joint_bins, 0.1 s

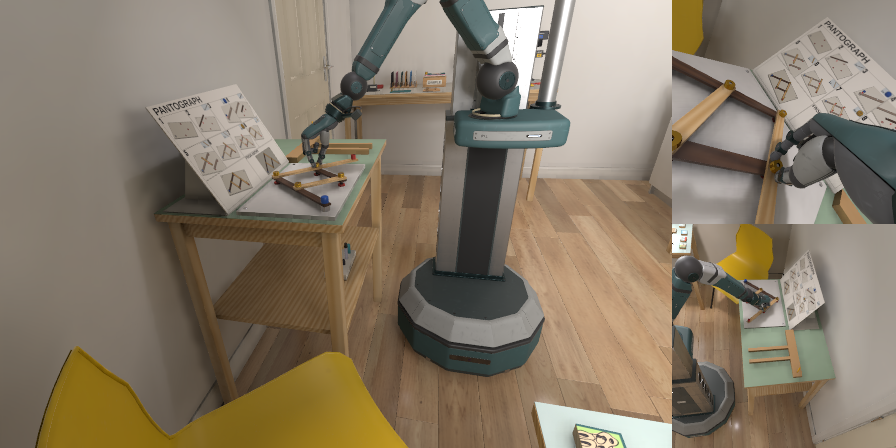R joints 67 28 116 -5 0, 295 -503 854, 2 -6 -100, 40 -91 6, 0, tips 5 37 124, 25 55 126, 6 44 70. Torso joints 556. Base. Camera 1284 -164 1174, -85 -25 -46, -25 97 -7

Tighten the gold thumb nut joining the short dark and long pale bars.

128 128 128 128 128 0 129 128 128 127 128 128 128 128 128 128 128 128 128
